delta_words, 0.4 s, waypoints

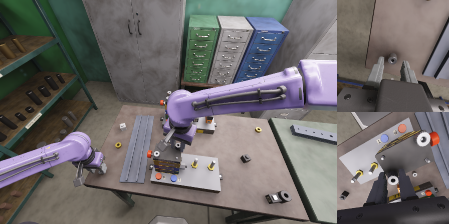R 36 469 255, 0 100 0, -91 0 41, 26. L -303 622 223, 0 100 0, 100 0 -3, 37. Base. Camera 669, 0 74 67, 100 0 0

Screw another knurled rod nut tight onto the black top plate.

R away 1 tipnear 1 ccw 59 L right 0 tipaway 0 B500500500
